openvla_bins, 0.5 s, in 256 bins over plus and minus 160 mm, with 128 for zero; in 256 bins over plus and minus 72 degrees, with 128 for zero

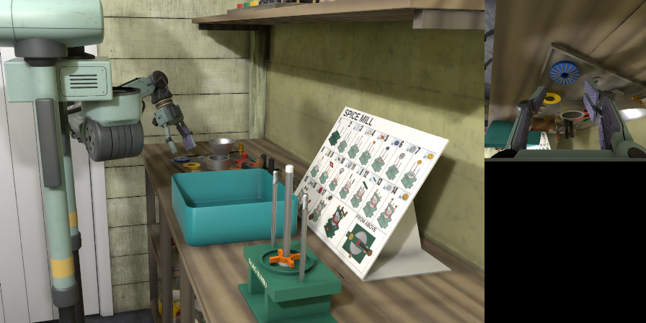R -210 -51 1712, 39 92 -5, 62 -22 76, 67. Base. Camera 448, 1 -97 -25

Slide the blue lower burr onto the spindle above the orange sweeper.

128 146 133 128 128 128 142 128 128 128
